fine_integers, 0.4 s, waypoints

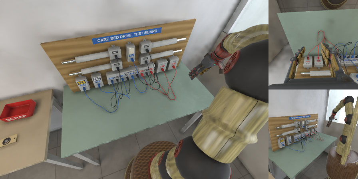R 435 -407 1101, 27 -1 -96, 1 100 -1, 66. Base. Head -19 52. Camera 43 164 1652, 58 -20 -79, -32 -95 0
43533,-40657,110108,68,28653,-124,6599,0,0,0,-3309,9066

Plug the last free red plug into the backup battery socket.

39779,-38875,111882,67,28751,-23,8007,-5,-1,-1,-3324,9066
